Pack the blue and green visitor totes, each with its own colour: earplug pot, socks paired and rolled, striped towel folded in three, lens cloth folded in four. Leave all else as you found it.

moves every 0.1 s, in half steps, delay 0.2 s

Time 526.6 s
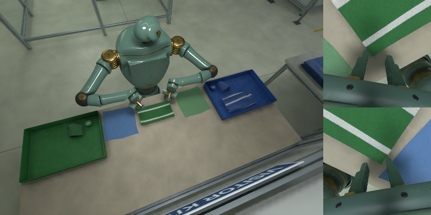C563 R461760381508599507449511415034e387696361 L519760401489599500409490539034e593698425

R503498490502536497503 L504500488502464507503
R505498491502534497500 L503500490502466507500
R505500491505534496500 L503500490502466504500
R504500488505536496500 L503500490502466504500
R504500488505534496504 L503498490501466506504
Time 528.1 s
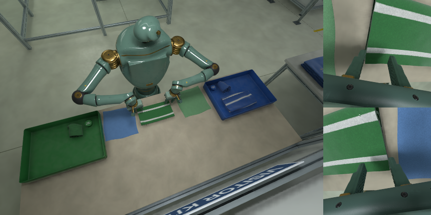C563 R464760374520598507407521470045e382695364 L521760394480598494407479470045e597698430

hold
R500510500498498499500 L501510498499500502500
R500520497500498497500 L502522497498498503500
R501530496501498496500 L504530495499498504500
R502534494501498496500 L505534494499498504500
R501532496502498497500 L504530495
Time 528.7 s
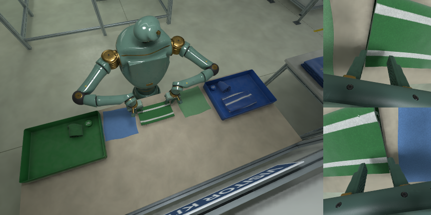C563 R464763374521598507408522469042e381697364 L522763394479597493407478470042e597700431

R501524498 L501524498
R500520500 L500522500
R499520502 L499520502
R499516502 L499516502
R500512500 L500512500
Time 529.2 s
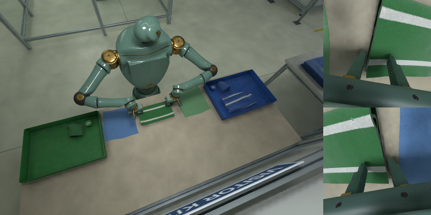C563 R464770373523597509408524468042e381701366 L522770392477597492408476469042e597705433

R500508500 L500508500
hold
hold
R502504501500500497495 L498504499499500504495
R503504502501500496500 L496504499498500506500
